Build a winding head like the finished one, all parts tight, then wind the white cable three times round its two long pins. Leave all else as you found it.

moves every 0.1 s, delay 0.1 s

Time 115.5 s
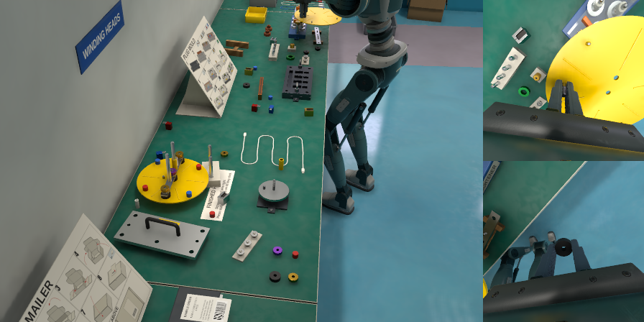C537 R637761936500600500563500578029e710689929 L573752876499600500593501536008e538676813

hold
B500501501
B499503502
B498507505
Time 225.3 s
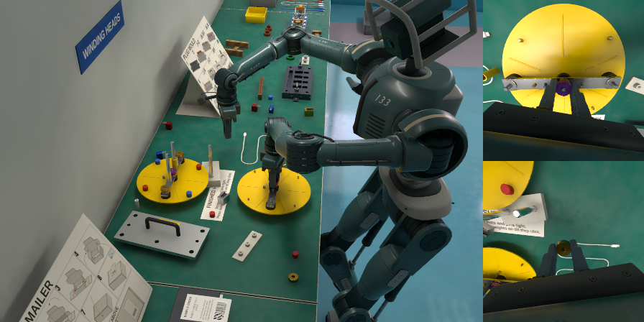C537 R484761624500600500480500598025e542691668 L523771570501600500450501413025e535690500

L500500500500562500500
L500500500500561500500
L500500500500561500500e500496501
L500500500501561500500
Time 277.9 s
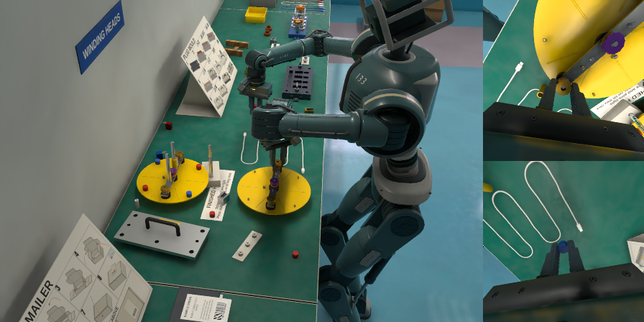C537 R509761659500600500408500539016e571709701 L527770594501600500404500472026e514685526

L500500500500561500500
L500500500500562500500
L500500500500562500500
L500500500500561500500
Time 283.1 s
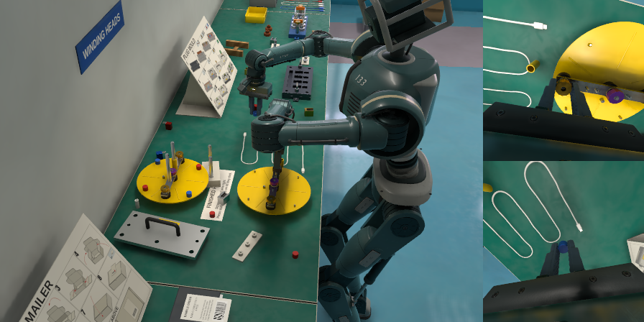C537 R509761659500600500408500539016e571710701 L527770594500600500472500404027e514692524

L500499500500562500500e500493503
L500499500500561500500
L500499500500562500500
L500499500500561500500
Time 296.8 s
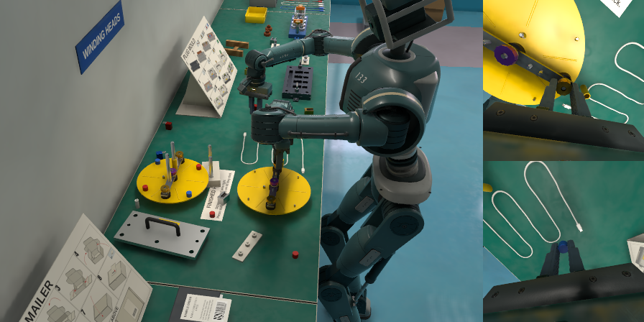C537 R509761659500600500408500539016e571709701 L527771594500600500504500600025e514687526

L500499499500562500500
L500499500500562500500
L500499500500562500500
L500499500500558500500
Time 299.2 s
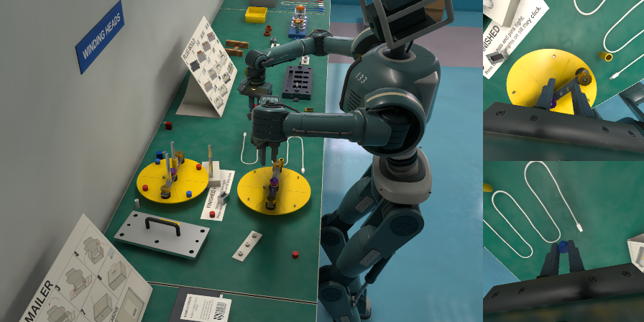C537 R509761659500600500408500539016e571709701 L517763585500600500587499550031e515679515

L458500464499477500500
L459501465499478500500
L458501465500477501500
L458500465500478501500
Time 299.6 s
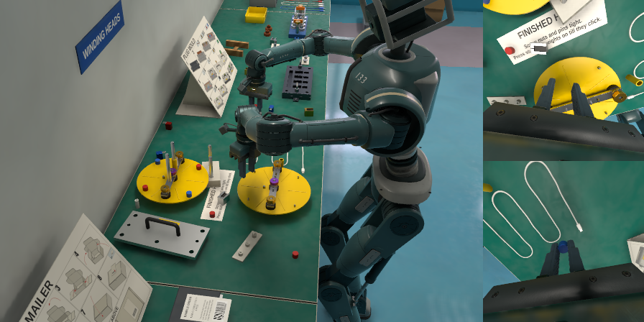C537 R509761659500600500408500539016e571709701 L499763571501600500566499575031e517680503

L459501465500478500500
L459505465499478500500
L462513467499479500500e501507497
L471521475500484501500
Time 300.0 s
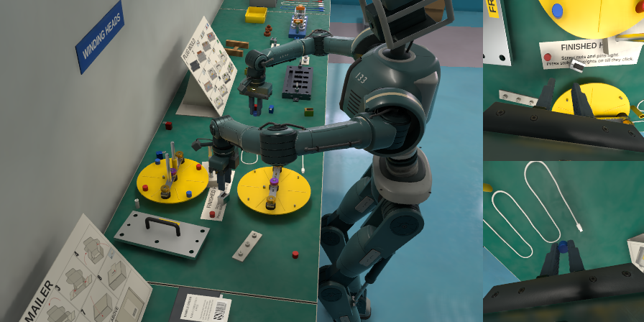C537 R509761659500600500408500539016e571709701 L479764554501600500535500594031e519683496

L485527488500492501500
L496524497
L500513500
hold
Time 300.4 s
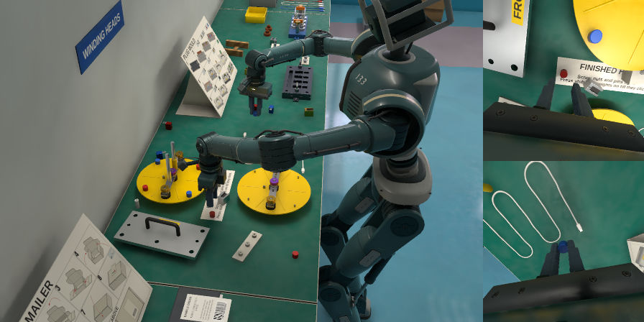C537 R509761659500600500408500539016e571709701 L474774549500600500525500597031e518688497

hold
L500513500
L499526500
L500532500
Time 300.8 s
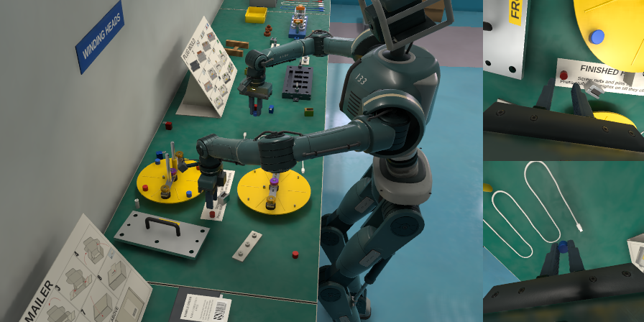C537 R509761659500600500408500539016e571709701 L474777549500600500525500597031e518691499

L500526501
L500515500
L500506500
hold
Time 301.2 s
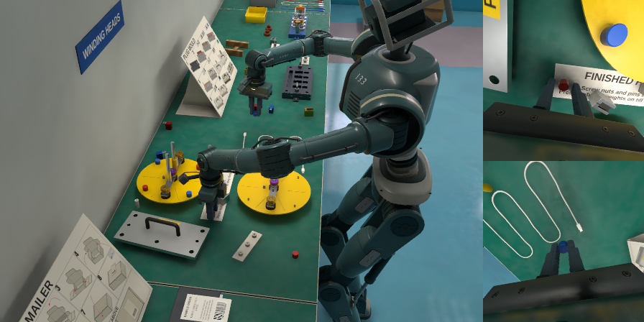C537 R509761659500600500408500539016e571709701 L473786550500600500525500597031e518695500

hold
L500499500501500500469
hold
L500500500
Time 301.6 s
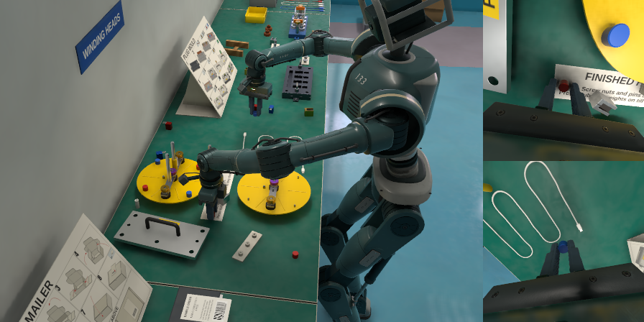C537 R509761659500600500408500539016e571709701 L473786549500600501525499597018e518695500

hold
R500500497500499500500 L500498500
R500500483500496500500 L500485500
R499500466500492500500 L500468500500499500500
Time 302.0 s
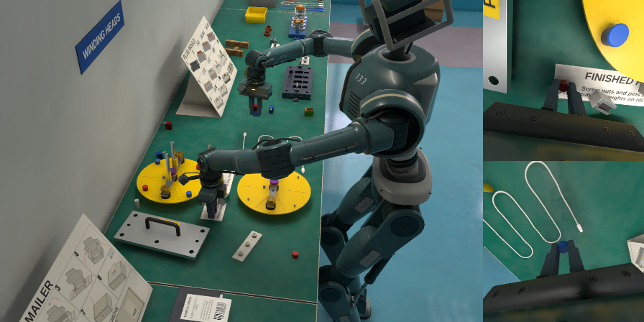C537 R509761657500600500407500537016e569710700 L473784550500600501525499597017e518694499

R499500453500489500500 L499456497
R500501447500488500500 L499452493500499500500e504472488
R500501445500488500500 L496457482499496500500
R499501445500488500500 L495466472499494499500
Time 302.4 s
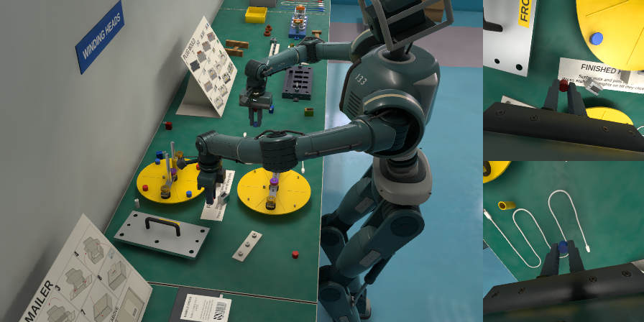C537 R509761636500600500402500522016e558713691 L473766546499600500522500598017e520683494

R499500444500487500500 L494479465500493499500
R499501445500487500500 L494491467500494500500
R499501445499487500500 L496498480
R499502445499488500500 L498500493
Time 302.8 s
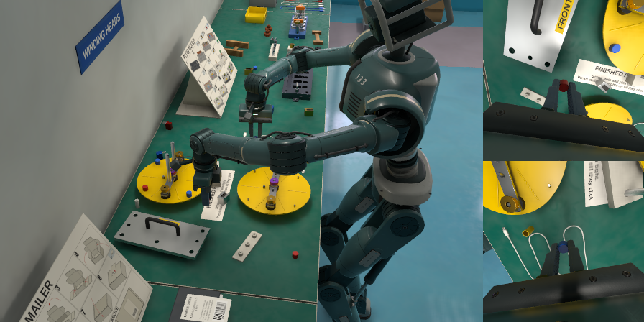C537 R508762612501600500400501503016e547716675 L470760534500600500514500599017e524681486

R499503446500488501500
R499506449500488501500
R499514462500491501500
R500520478499495500500
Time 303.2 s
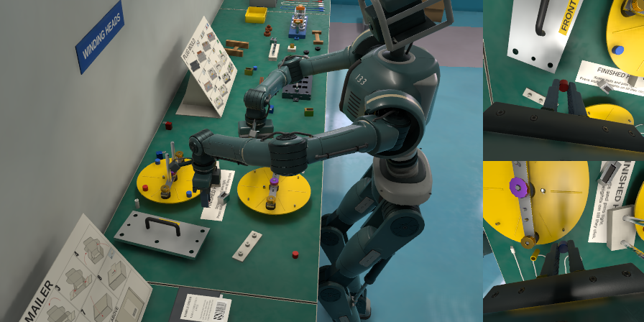C537 R507765592500600501401500487016e540717658 L470760534500600500514500599017e524681486

R500515492
hold
hold
hold
hold
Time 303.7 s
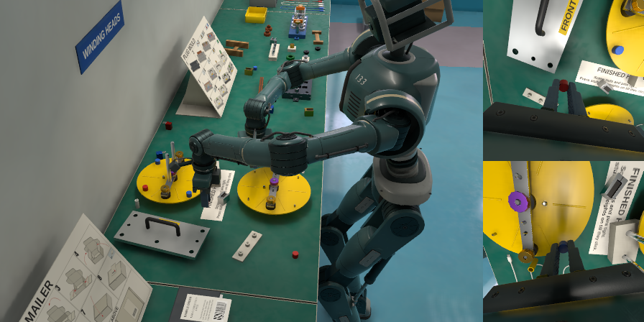C537 R507768590500600500401500485016e540719657 L470760534500600500514500599017e524681486

hold
L500501499
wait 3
Re496490501
R500501500e491476502
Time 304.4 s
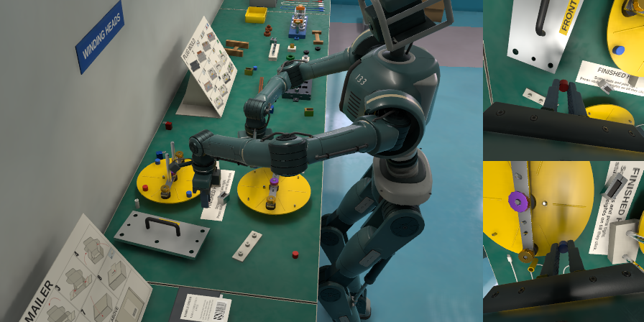C537 R507768590500600500401500485016e540718657 L470760534500600500514500599017e524681486

R500500500501500500500e489467503
R500500501e490465503
Re491464501
Re492463499
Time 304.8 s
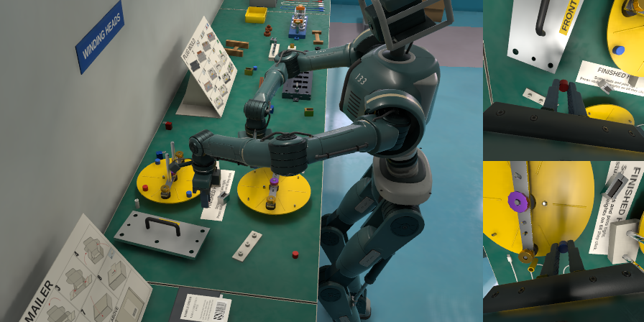C537 R507769590500600500401500485016e536707658 L470760534500600500514500599017e524681486

R500500500e493462496
Re494463492
Re495466491
R500500501500501500500e498478493
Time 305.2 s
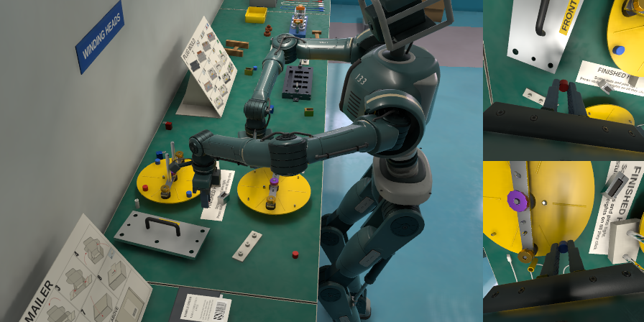C537 R507769590500600500401500485016e533688655 L470760534500600500514500599017e524681486

Re499491496
R500500500
hold
hold
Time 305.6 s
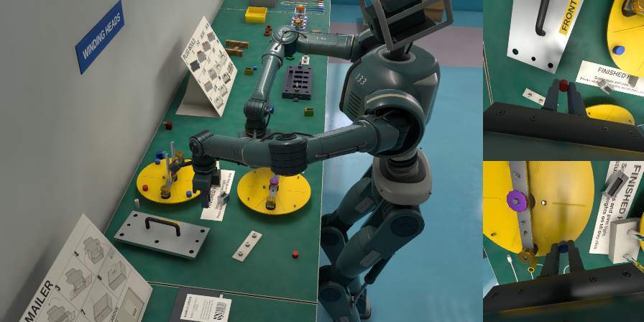C537 R507769590500600500401500486016e533686654 L470760534500600500514500599017e524681486

R499506507
R499512512500500501500
R500512509
R500508501
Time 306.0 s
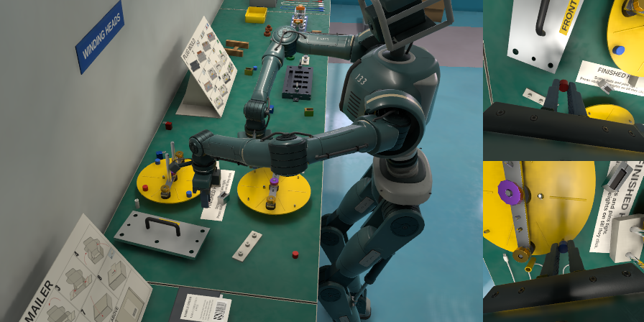C537 R507772593499600500401499486016e533688657 L470760534500600500514500599017e524681486

R499506497
R499506497
R500506499
R500505500
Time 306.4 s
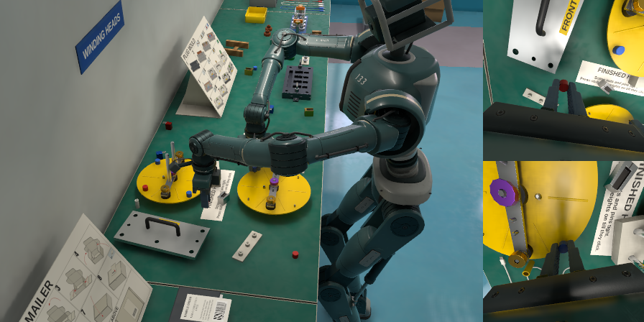C537 R507775592500600500401500486016e533689655 L470760534500600500514500599017e524681486

R500504500
hold
R500500500
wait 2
R500503500
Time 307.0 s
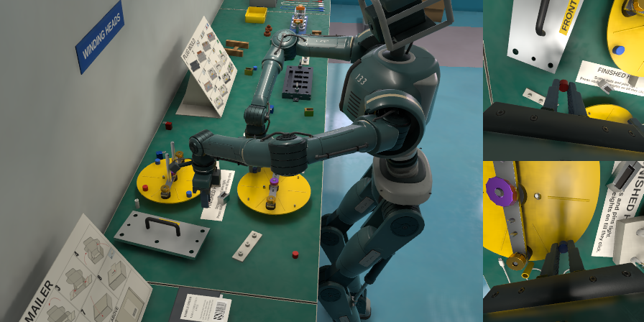C537 R507776592499600500401499486016e533690655 L470760534500600500514500599017e524681486

R500507500
R500509500
R500512500
hold
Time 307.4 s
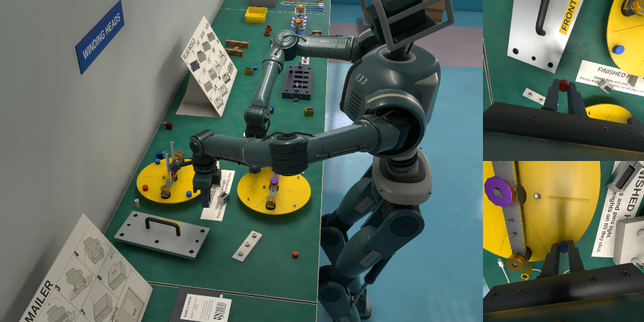C537 R507776592499600500401499486017e533690655 L471760534500600500514500599017e524681486

R500512501
hold
hold
hold
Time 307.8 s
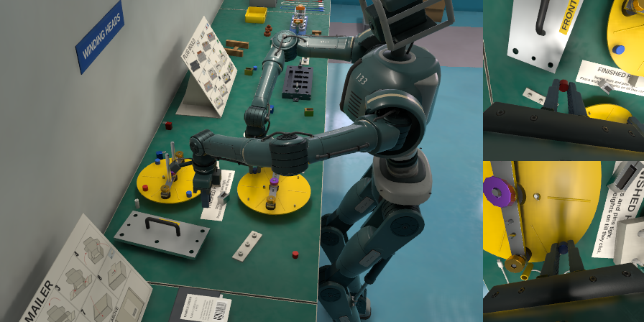C537 R507777592499600500401499486016e533691655 L471760534500600500514500599017e524681486

R500504501
R500499501
R500498501
hold
hold
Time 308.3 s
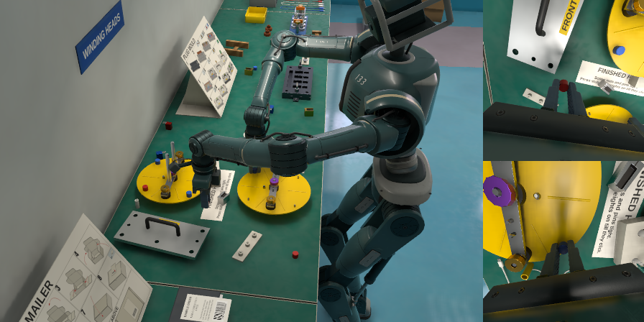C537 R507776592499600500401499486016e533690655 L470760534500600500514500599017e524681486

R499499500
R499499500500500500515
hold
R500500500
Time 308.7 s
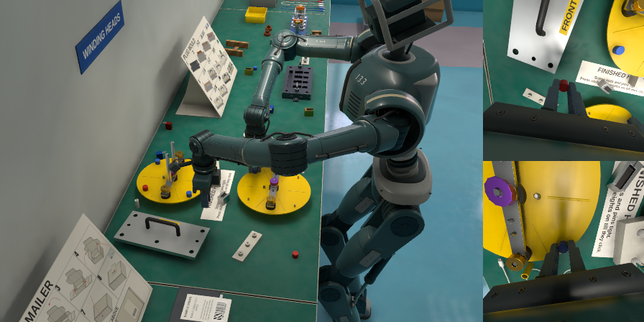C537 R507776592499600500401499486028e533690655 L470760534500600500514500599017e524681486

hold
R501499500
R500492500
R500486500
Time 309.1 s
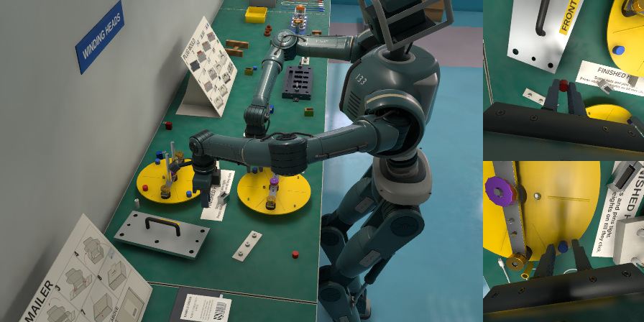C537 R507776592499600500401499486031e533690655 L470760534500600500514500599017e524681486

R501489500
R501495500
hold
R499500500500500500476
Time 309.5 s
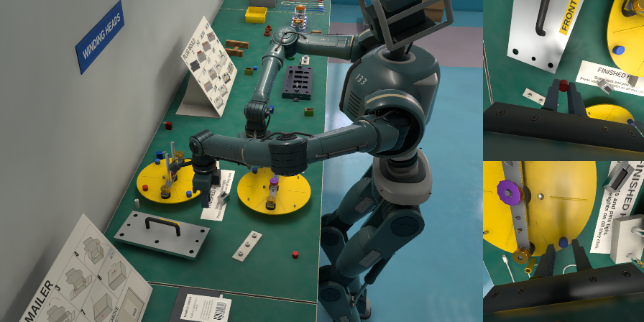C537 R507772592499600500401499486031e533688656 L470760534500600500514500599017e524681486

hold
hold
hold
hold
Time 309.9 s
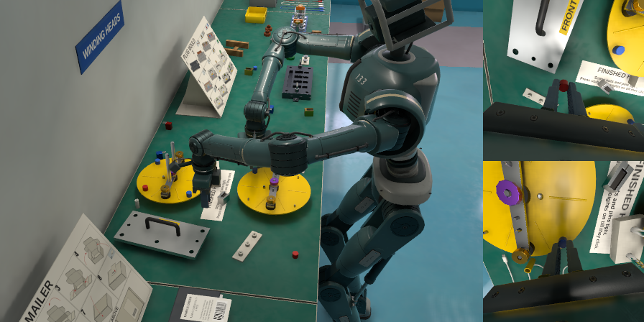C537 R507772592499600500401499486005e533688656 L470760534500600500514500599017e524681486

hold
R500501500
R500506500
R500511500
R500514500
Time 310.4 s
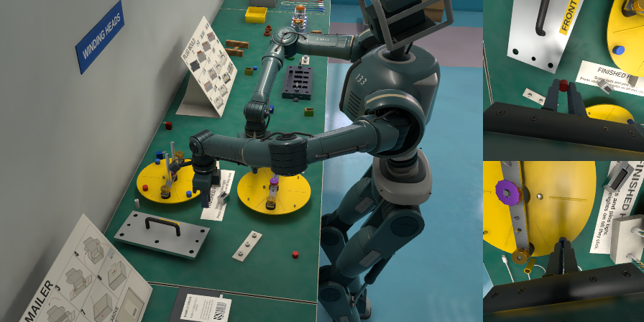C537 R507773592499600500401499486005e533689656 L470760534500600500514500599017e524681486

R500516500
R500517500
R500515500
R501506500
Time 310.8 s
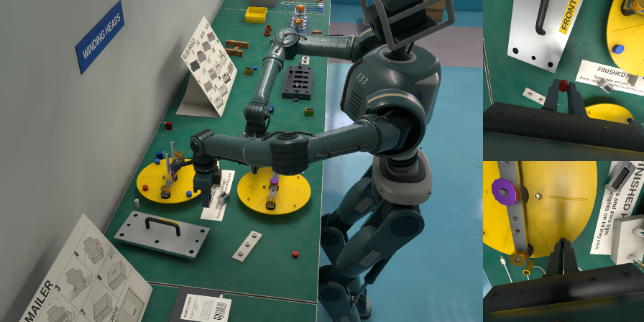C537 R507773592499600500401499486005e533689656 L471760534499600500514500599017e524681486

R501497500500500500526 L498501500
R501495500
hold
R500498500
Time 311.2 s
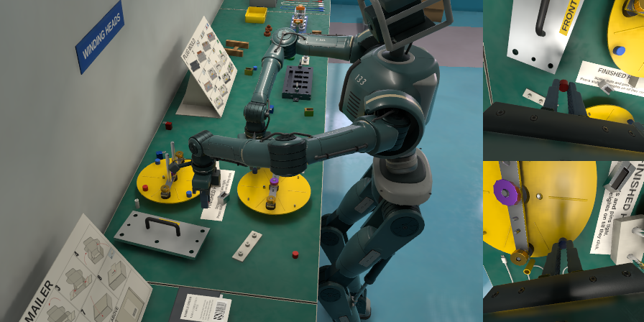C537 R507772592499600500401499486022e533688656 L470760534500600500514500599017e524681486

hold
hold
R500501500
R500508500
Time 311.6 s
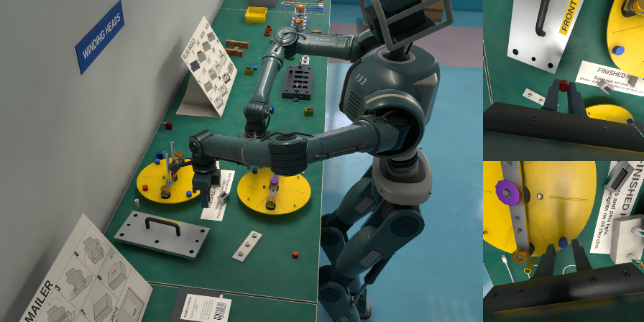C537 R507772592499600500401499486031e533688656 L470760534500600500514500599017e524681486

R500514500
R500512500
hold
hold
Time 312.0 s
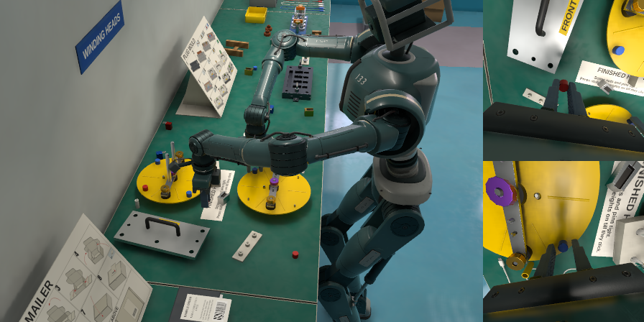C537 R507776592499600500401499486031e533690655 L470760534500600500514500599017e524681486

R500500500500500500469
hold
hold
hold
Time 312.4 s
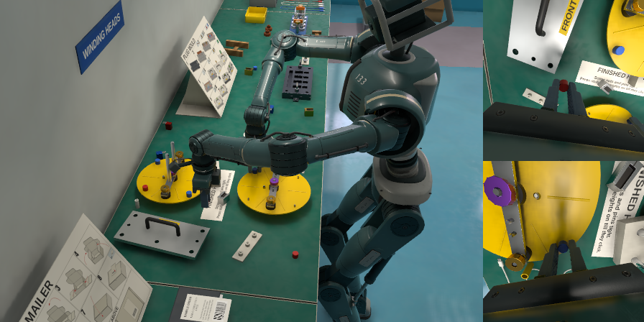C537 R507776592499600500401499486017e533690655 L470760534500600500514500599017e524681486

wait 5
R499499500
R499498500
hold
hold
hold
R499499500500500500515
hold
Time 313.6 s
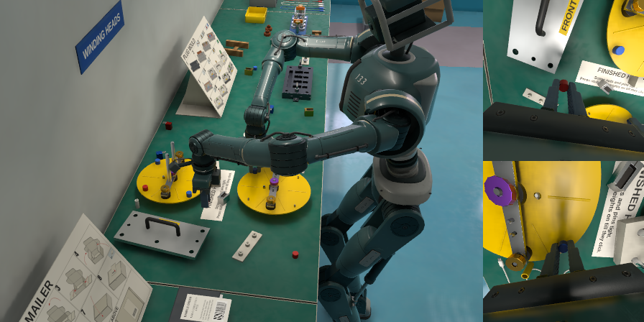C537 R507776592499600500401499486018e533690655 L470760534500600500514500599017e524681486

hold
hold
R501498500 L502500502
R502483502500499500500 L512500509500505500500
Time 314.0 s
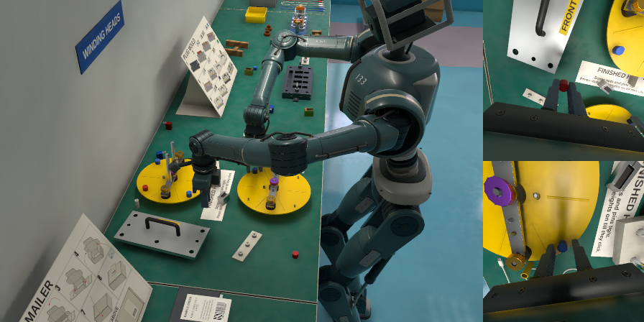C537 R507776592499600500401499486031e533690656 L470760534500600500514500599017e524681486

R503467507500498500500 L522501517500510500500
R506466524500494500500 L532501525500515500500
R510477541500490500500e515478539 L537501529500517500500
R513490552500488499500 L538501530500518500500
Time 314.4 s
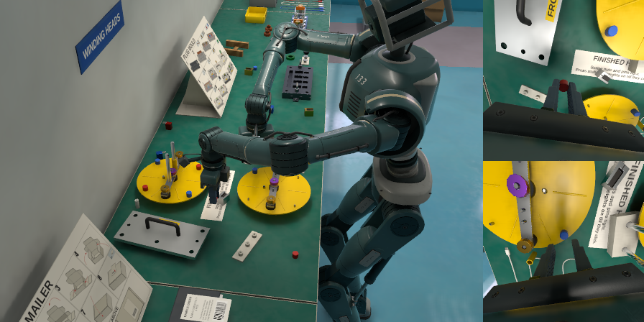C537 R509765599499600500402499480031e536682666 L480761541500600500530500595017e524680486

R514497555500488499500 L538502530500518499500
R514500557500487500500 L538506529500518499500e495496510
R513500557500487500500 L535509528500516499500
R513499556501487500500 L524515519500511500500
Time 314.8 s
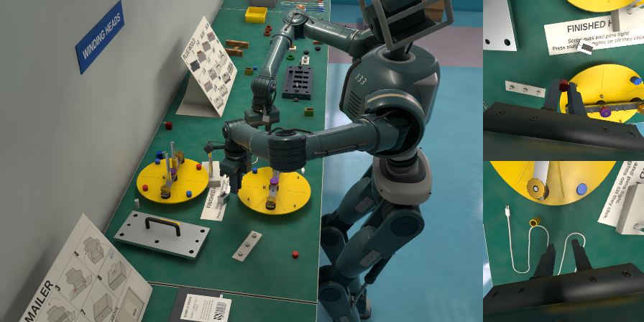C537 R515763622499600500408499462031e549679686 L496762553500600500553500585017e522679490

R513499555501487500500 L512519509501506500500
R513499555500487500500 L504514502
R514500555500487499500e543500532 L501505501500500500500
R514500557501487499500e545499529 L500500500
